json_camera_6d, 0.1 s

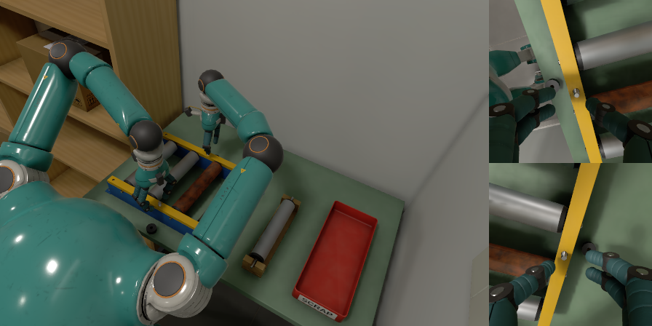R -112 -60 1101, -9 70 71, 17 -69 70, 36, tips 0 -27 146, 12 26 146, -12 26 146. L -242 101 929, -9 69 72, 74 -44 51, 36, tips 0 27 145, 12 -26 147, -12 -26 147. Base. Camera 861, 9 -70 -71
{"right": {"position": [-0.112, -0.060, 1.101], "rotation": [-0.981, -0.186, 0.058, 0.173, -0.694, 0.699], "gripper": 0.036, "thumb": [0.000, -0.027, 0.146], "index": [0.012, 0.026, 0.146], "middle": [-0.012, 0.026, 0.146]}, "left": {"position": [-0.242, 0.101, 0.929], "rotation": [-0.672, -0.571, 0.472, 0.736, -0.441, 0.514], "gripper": 0.036, "thumb": [0.000, 0.027, 0.145], "index": [0.012, -0.026, 0.147], "middle": [-0.012, -0.026, 0.147]}, "base": [0.000, 0.000, 0.000]}

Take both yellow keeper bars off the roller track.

{"right": {"position": [-0.115, -0.056, 1.093], "rotation": [-0.894, -0.372, 0.251, 0.440, -0.615, 0.654], "gripper": 0.036, "thumb": [0.000, -0.027, 0.145], "index": [0.012, 0.026, 0.147], "middle": [-0.012, 0.025, 0.147]}, "left": {"position": [-0.239, 0.095, 0.933], "rotation": [-0.850, -0.429, 0.306, 0.520, -0.587, 0.621], "gripper": 0.036, "thumb": [0.000, 0.027, 0.146], "index": [0.012, -0.026, 0.147], "middle": [-0.012, -0.026, 0.147]}, "base": [0.000, 0.000, 0.000]}
